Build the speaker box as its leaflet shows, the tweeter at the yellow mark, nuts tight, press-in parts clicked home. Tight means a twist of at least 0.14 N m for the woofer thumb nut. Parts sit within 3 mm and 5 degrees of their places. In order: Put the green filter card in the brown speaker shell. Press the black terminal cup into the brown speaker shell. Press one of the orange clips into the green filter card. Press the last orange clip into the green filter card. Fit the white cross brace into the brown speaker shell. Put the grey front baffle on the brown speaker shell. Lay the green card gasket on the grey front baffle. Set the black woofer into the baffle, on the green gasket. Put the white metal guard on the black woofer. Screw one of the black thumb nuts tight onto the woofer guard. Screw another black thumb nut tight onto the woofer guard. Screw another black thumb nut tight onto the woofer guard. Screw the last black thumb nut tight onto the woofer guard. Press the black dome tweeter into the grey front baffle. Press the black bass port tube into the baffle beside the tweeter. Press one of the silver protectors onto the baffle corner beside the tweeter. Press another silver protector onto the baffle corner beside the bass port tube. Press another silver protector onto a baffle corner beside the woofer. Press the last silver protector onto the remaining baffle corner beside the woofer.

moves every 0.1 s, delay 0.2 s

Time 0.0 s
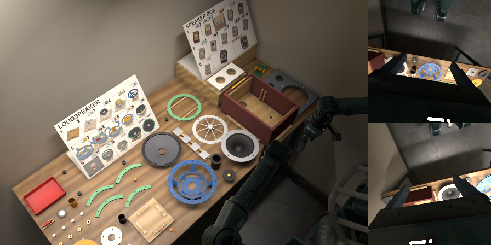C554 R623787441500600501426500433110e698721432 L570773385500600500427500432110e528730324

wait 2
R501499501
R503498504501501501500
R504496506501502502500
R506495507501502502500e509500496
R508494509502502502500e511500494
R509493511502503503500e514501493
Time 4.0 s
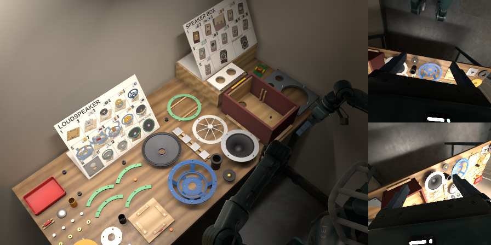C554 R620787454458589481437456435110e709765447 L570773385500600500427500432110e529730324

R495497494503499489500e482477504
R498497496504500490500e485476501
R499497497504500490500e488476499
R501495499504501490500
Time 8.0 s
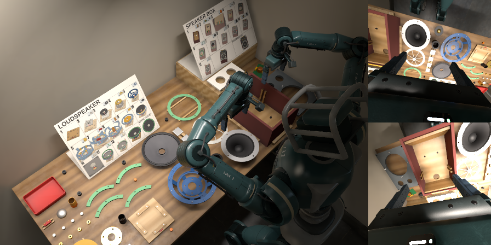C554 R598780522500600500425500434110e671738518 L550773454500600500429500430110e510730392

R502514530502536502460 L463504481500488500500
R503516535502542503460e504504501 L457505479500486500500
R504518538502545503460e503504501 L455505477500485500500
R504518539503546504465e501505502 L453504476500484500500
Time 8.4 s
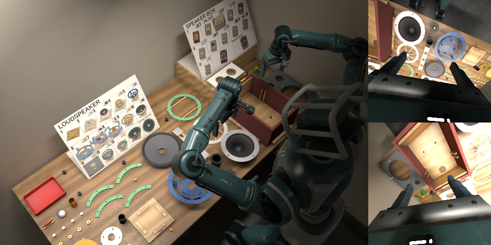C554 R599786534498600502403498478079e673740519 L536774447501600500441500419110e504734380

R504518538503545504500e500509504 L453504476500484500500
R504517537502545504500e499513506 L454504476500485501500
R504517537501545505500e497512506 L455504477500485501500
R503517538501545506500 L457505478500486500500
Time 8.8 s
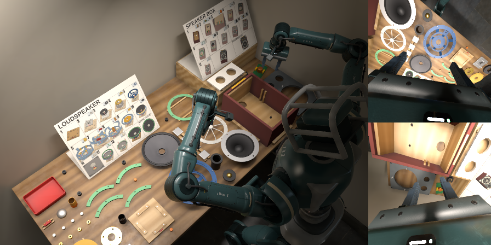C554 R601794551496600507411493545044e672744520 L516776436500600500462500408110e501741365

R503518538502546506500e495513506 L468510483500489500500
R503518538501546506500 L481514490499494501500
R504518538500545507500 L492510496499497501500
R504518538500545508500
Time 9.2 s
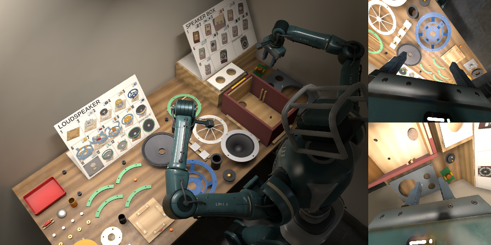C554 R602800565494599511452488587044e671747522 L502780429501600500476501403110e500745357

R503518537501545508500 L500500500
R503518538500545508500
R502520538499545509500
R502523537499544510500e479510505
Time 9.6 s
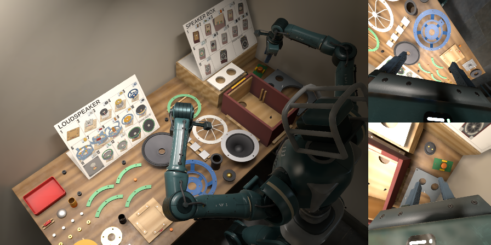C554 R604808582491598515519487597044e666752524 L501781428500600500478500402110e500747356

R502532534500540509500
R502541530500536508500
R501549521499526506500
R501552514500516504500
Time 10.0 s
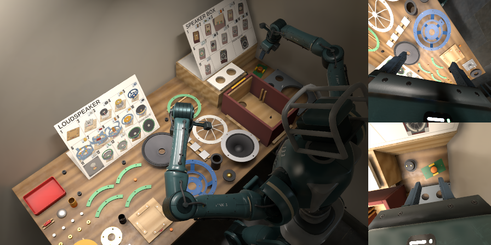C554 R605823598489597519578497563044e654760527 L501781428500600500478500402110e500747356

R499544506500507502500
R499533502500502501500 L500500500
R499518500
hold
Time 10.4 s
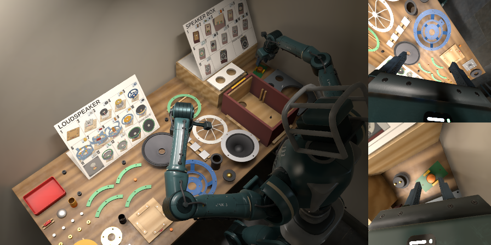C554 R606840602488597520586500550044e650769528 L501781428500600500478500402110e500747356

hold
hold
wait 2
R501508501500501501500
R503516502501502501500
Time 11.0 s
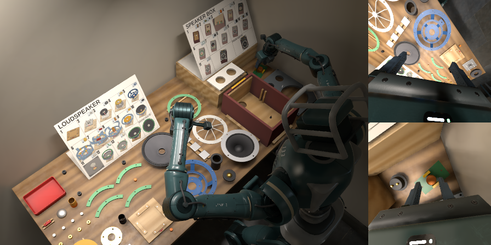C554 R606843602488597521586500550044e649772528 L501781428500600500478500402110e500747356

R502518502
R501514501
R499508500
hold
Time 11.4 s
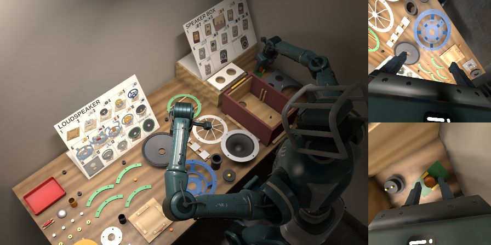C554 R606848603488597522587500549044e648775528 L501781428500600500478500402110e500747356

hold
R500500500500500500460
R500500500500500500460
R500500500500500500460
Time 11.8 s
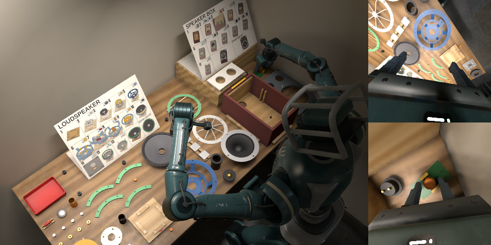C554 R606850603487597522587500549044e648776528 L501781428500600500478500402110e500747356

hold
hold
hold
R500498500
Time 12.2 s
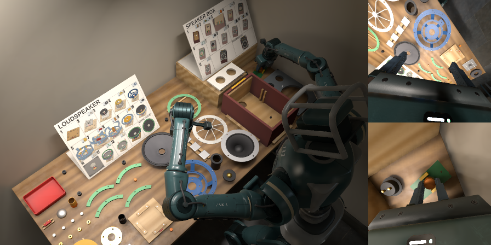C554 R606850603487597522587500549028e648776528 L501781428500600500478500402110e500747356

R500490500
R500481500
R500478500
R501481500
R501489500
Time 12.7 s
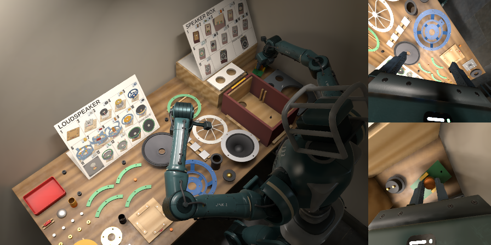C554 R606845603487597522587500549028e649774528 L501781428500600500478500402110e500747356

R500496500
hold
hold
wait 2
R500484500
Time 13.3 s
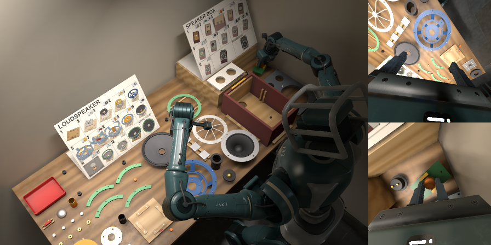C554 R606841603487597522587500549028e650771528 L501781428500600500478500402110e500747356

R500467500
R500454500
R500448498500498499500
R500446491499491498500e507470495
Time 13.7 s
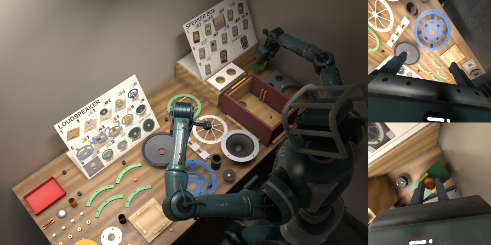C554 R606832603487597522587500549028e651767528 L501781428500600500478500402110e500747356

R500449481499483496500e512470495
R499461468498472493500
R498475459498464491500
R498488455497459492500
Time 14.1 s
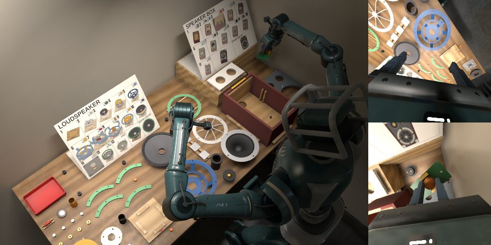C554 R606809595488598518572496569028e658753526 L501781428500600500478500402110e500747356

R499496453496458492500
R499500453496458493500
R498500453495457494500
R497500453495457495500
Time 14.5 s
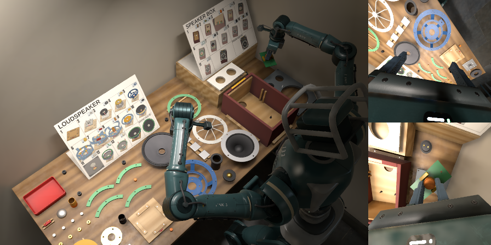C554 R605805575492599508518493598028e668751524 L501781428500600500478500402110e500747356

R497501452494457497500e511499497
R498501452494457498500e510499497
R498501452494457498500e508501498
R497500452493456500500e506502499
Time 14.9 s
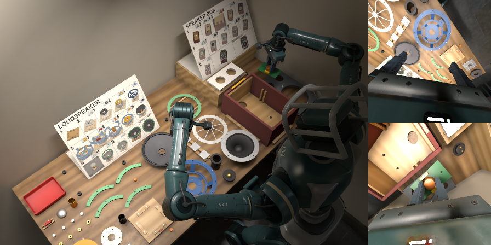C554 R604805555496600498456500590028e673751523 L501781428500600500478500402110e500747356

R497500452492457501500
R498500452492457502500
R498502453492457503500
R497509453491458504500
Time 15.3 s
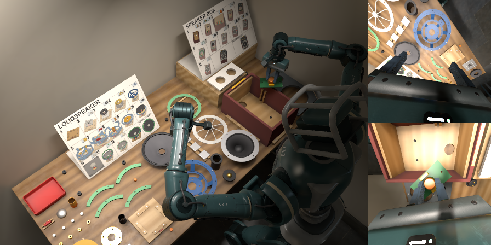C554 R604805534500599488411506544028e676752522 L501781428500600500478500402110e500747356

R497518455491461505500e497505502
R498532464493468504500
R499544474495477503500
R499552485497488502500
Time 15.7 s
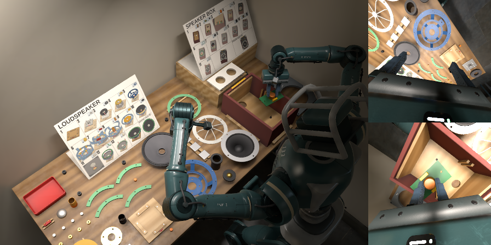C554 R603813516504598478401502488028e674755523 L501781428500600500478500402110e500747356

R500553494498495501500e493515505
R500544498
R500532499
R500517500
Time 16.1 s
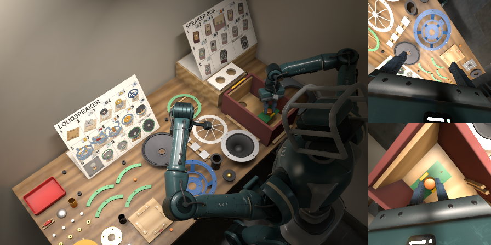C554 R603833512506597476403500476028e672760525 L501781428500600500478500402110e500747356

hold
hold
hold
hold
hold
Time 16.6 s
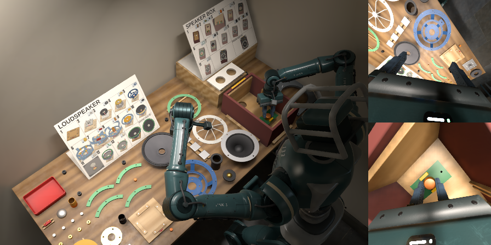C554 R603839512506597476403500476028e670763526 L501781428500600500478500402110e500747356

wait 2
R499508500
R498515500501501501500
R498516500
R500513500
R500508499
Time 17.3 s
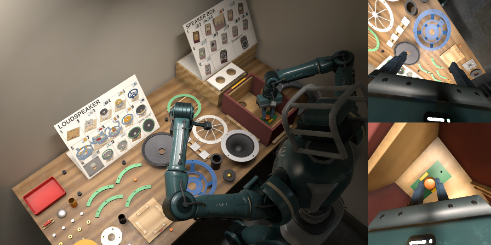C554 R602842512505597476403500477028e670764526 L501781428500600500478500402110e500747356

hold
hold
R500500499500500500512
hold
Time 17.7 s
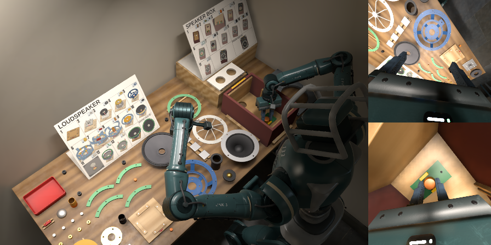C554 R602846512505597477403499477028e669765526 L501781428500600500478500402110e500747356

R500500500
hold
R500498500
R500485500
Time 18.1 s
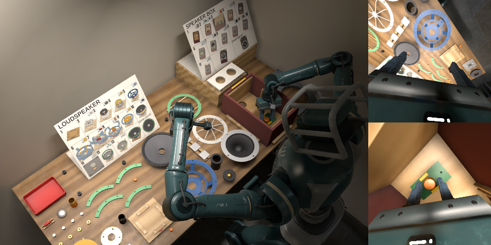C554 R602846512505597477403499477040e669765526 L501781428500600500478500402110e500747356

R500470501
R499457503500502500500e508484496
R498451506501505500512e508481495
R496450515502512499500e508482495
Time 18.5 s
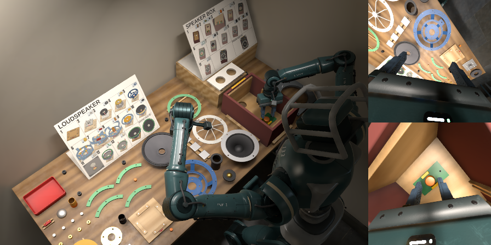C554 R602837512504597477403499478040e671764526 L501781428500600500478500402110e500747356

R495456525503520499500
R491467536505529499500
R489482544506535499500
R488492548506538500500
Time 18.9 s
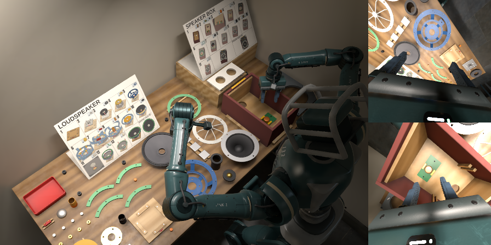C554 R600816522499598481400500507052e674756524 L501781428500600500478500402110e500747356

R488498548505539502500e493496501
R489500548504539503500e492496501
R489500549504540503500e490498502
R488501549503540504500e490500502
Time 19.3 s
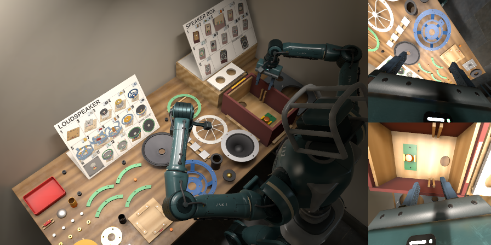C554 R595814540490599489416497554052e672754524 L501781428500600500478500402110e500747356

R488501549501539506500e487500503
R488501549500539507500
R488501549500539507500
R488503548499539508500
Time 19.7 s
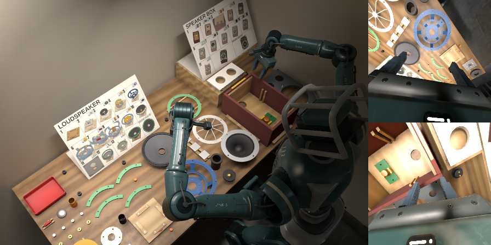C554 R589813564479598501468492594052e665754525 L501781428500600500478500403110e500746356

R488507547498538510500
R489519545498535510500
R490531539498530509500
R492543528498522507500
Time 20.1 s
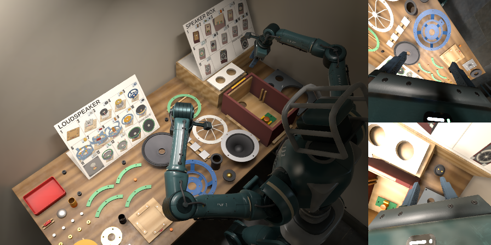C554 R585817584470595512524496597052e656758527 L501781428500600500478500402110e500747356

R495549517499513504500
R498544507500506502500
R499533502
R500518500
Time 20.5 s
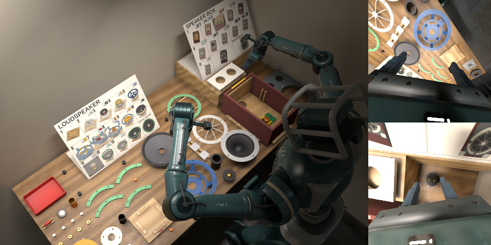C554 R583835592467593516546501589052e649768528 L501781428500600500478500402110e500747356

hold
hold
hold
R501508500500498500500
R501516500500497500500
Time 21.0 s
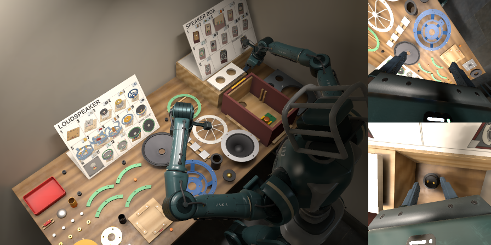C554 R583839592467593517546500589052e648771528 L501781428500600500478500402110e500747356

R500519500
R499518500
R500515500
R500512500
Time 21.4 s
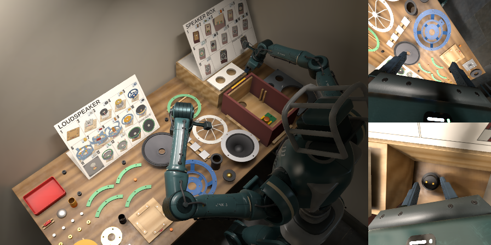C554 R583846593466593516543500590052e646775528 L501781428500600500478500402110e500747356

R500506500
R500503500
hold
R500500500500500500460
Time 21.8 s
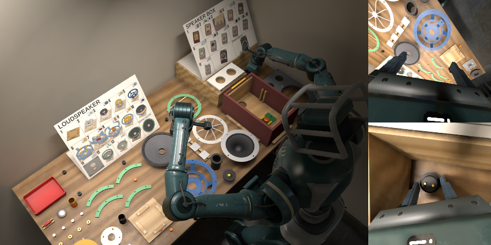C554 R583850593466593516543500590052e646777528 L501781428500600500478500402110e500747356

R500499500500500500460
R500499500500500500460
R500500500500500500460
hold
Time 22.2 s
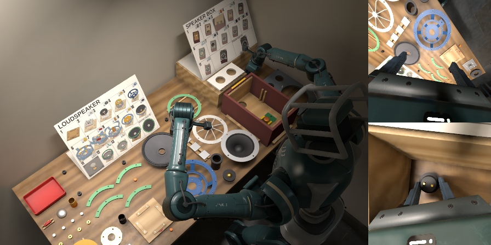C554 R583850593466593516543500590038e646777528 L501781428500600500478500402110e500747356

hold
R500499500
R500490500e501492501
R500481500e502486502
R500478500
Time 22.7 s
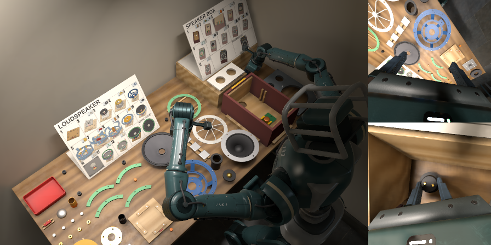C554 R583848593466593516543500590037e646776528 L501781428500600500478500402110e500747356

R501482500
R501489500
R500496500
hold
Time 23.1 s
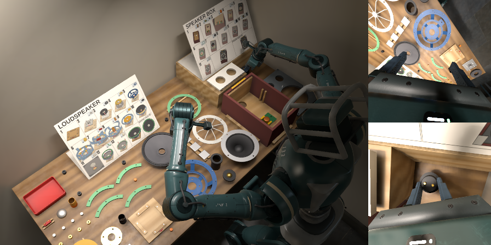C554 R583841593466593516543500590037e648771528 L501781428500600500478500402110e500747356

hold
hold
R500486500
R500471500
R500457501
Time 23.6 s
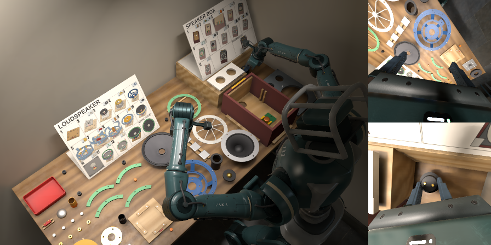C554 R583839593466593516543500590037e648770528 L501781428500600500478500402110e500747356

R500451500
R500448497
R499450492500502500500
R497462477500505500500
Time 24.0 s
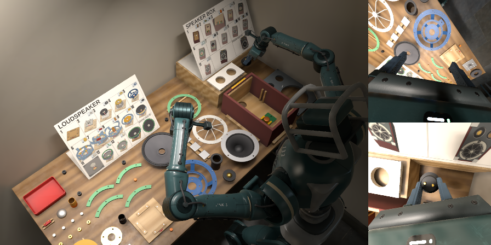C554 R583819592466593516543500590037e651761527 L501781428500600500478500402110e500747356

R495477462500507499500e525475493
R495489453501509499500e525478493
R494497449500510500500e522487494
R493501448500510500500e517495496
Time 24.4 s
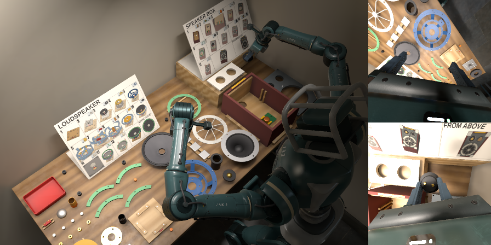C554 R581807578468593520552499585037e660751525 L501781428500600500478500403110e500747356

R493500449500510500500
R493500449500510500500
R494504450499510500500
R494516455499509500500
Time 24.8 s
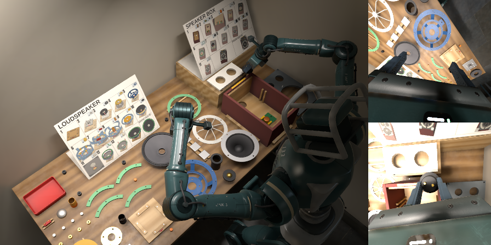C554 R578807555471592525564499577037e665748523 L501781428500600500478500402110e500747356

R495529465499507500500e492510505
R497542479499504500500e491517507
R499549492e491519507
R500552497e493527508
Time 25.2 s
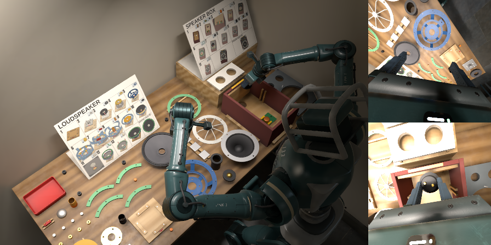C554 R576818540474593527572499569037e663750524 L501781428500600500478500403110e500747356

R500549499e493528507
R501542500e494522505
R500529500e493511502
R500515500e496505501 Le501498499
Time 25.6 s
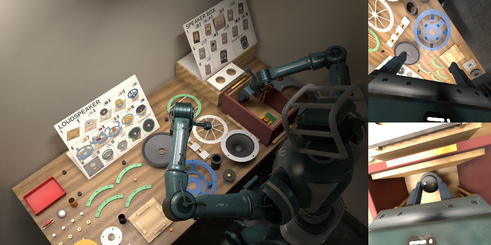C554 R576839540474593527572500569037e659760527 L501781428500600500478500403110e500746356

hold
R500499500
hold
R500501500
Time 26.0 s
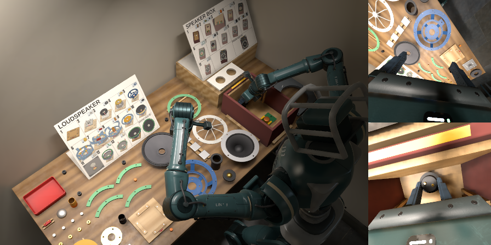C554 R576843540474593527572500569037e658762527 L501781428500600500478500403110e500746356

R500507500501501501500
R499513500501502501500
R500514500
R500510500
R500506500
